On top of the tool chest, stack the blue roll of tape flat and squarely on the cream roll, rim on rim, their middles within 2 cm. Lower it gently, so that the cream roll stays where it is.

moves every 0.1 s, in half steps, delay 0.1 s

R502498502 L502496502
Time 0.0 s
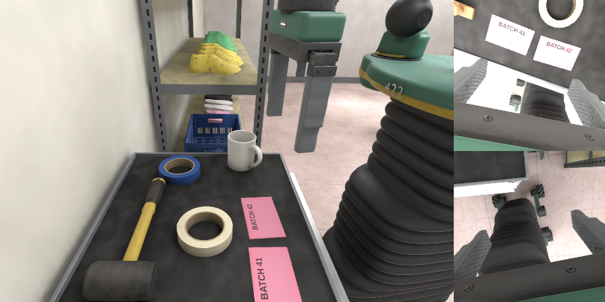C530 R556547425500600500484500599110e613430448 L522541336500600500484500599110e595445348

B500497494
B500490479
B499481462
L501496514 B499476452
B499476452
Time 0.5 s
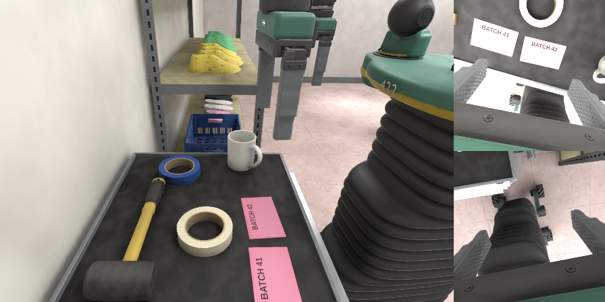C530 R557547435500600501492499600110e615430455 L517542349500600501492499600110e591445356

B500480461
B500489477
hold
hold
hold
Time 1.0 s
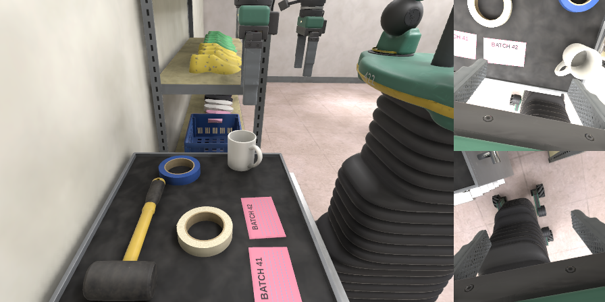C530 R560547457500600499502501600110e620430467 L511541375500600499502501600110e585445371

hold
hold
hold
R503498514
hold
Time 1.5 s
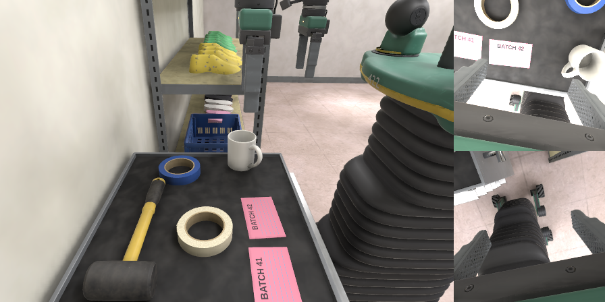C530 R560547452500600500502500600110e620430466 L511541371500600500502500600110e585445370

hold
hold
L492508500501498506460
L479522508500496512460
L461544520499494516460
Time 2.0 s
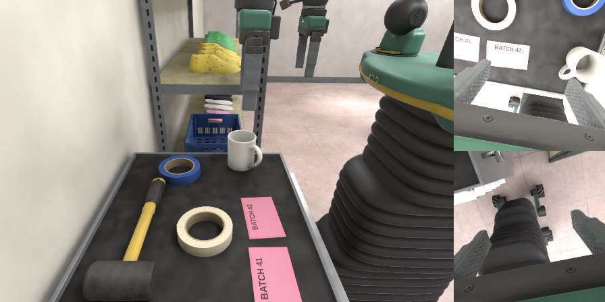C530 R560547453500600500502500600110e620430466 L510543372497600500501500600095e585445371

L444560527497492519460
L431572533498492521471
L425580536499492525500
L425584534499490525500
L429584532499490527500
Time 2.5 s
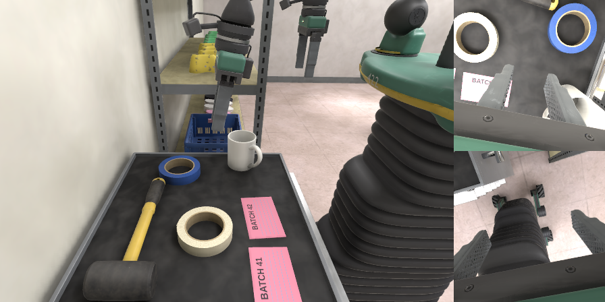C530 R560547453500600500502500600110e620430466 L493561379481598498493501600044e576454375

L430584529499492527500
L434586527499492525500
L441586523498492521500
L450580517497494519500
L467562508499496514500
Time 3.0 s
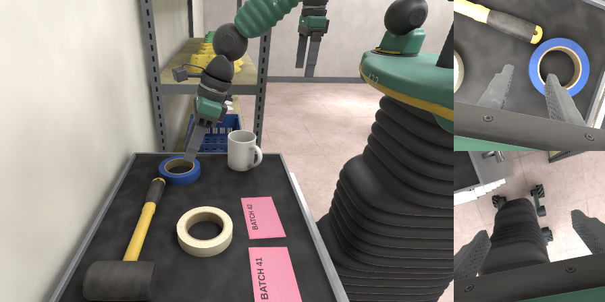C530 R560547453500600500502500600110e620430466 L476584386463593494485500599044e565472384

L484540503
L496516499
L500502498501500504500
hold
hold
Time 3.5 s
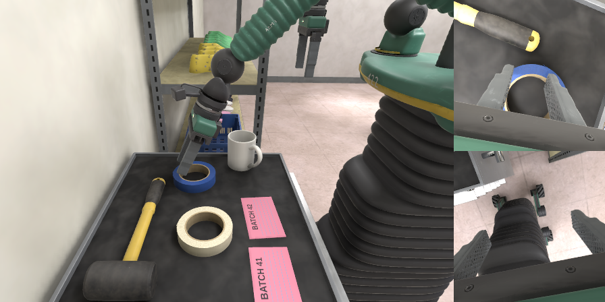C530 R560547453500600500502500600110e620430466 L472592387458591494484500599044e562480387

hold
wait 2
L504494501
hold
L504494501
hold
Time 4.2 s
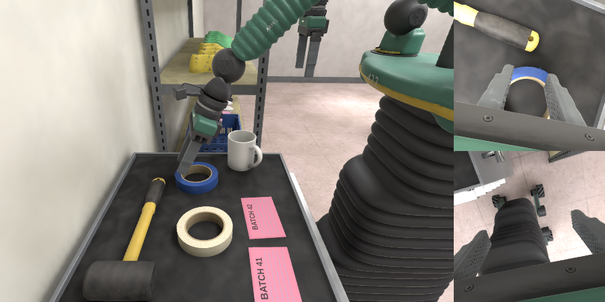C530 R560547453500600500502500600110e620430466 L473592387458591494484500599044e562480387

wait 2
L511498494
L522496486
L540496474
L553500466
L549512466
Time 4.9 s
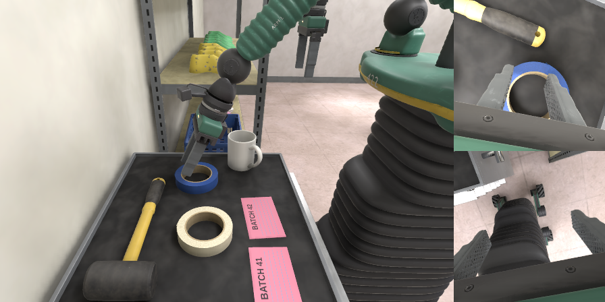C530 R560547453500600500502500600110e620430466 L477592384458591494484500599044e563476386

L533526471
L513534483
L499534494
L496528499
L498520500
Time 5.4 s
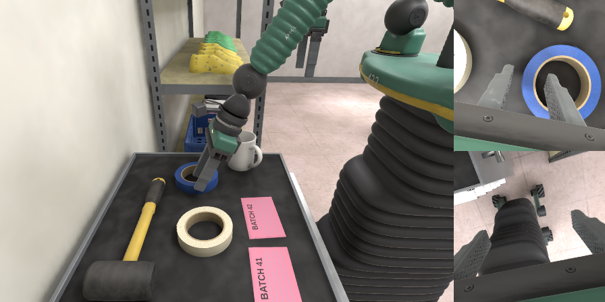C530 R560547453500600500502500600110e620430466 L483598379458591494484500599044e562476384

L500508500
hold
hold
hold
hold
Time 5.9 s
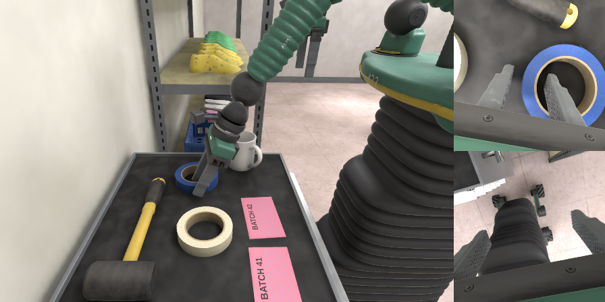C530 R560547453500600500502500600110e620430466 L483602378458591494484500599044e561479384

L502496500500500500460
L502496500500500500460
L502496500500500500464
hold
hold
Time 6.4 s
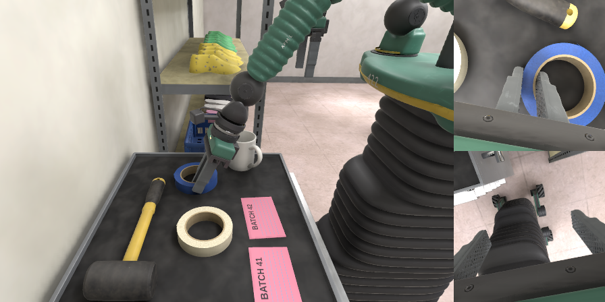C530 R560547453500600500502500600110e620430466 L482602378458591494484500599019e561479384

hold
L502490500
L502478500
L503456495
L505434485
L509426462
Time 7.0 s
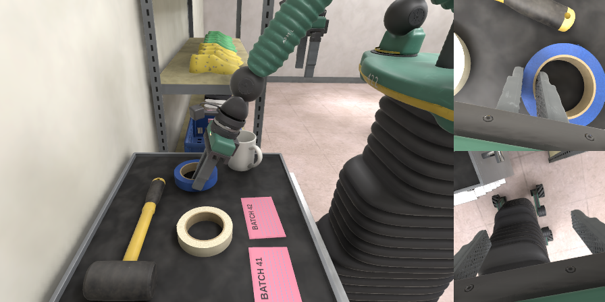C530 R560547453500600500502500600110e620430466 L482598378458591493484500599019e562476383

L515440430
L521462405
L521482394
L522492392
L522498392
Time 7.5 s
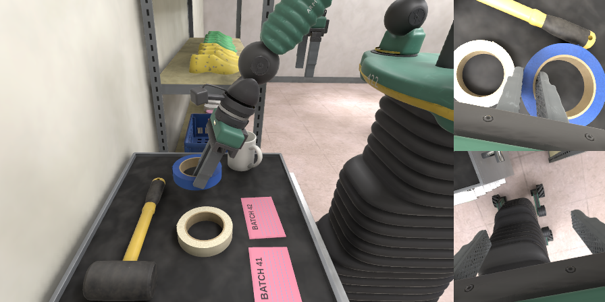C530 R560547453500600500502500600110e620430466 L485585362458591493484500599019e567465368

L522500398
L519506407
L515512430
L511518459
L505514485
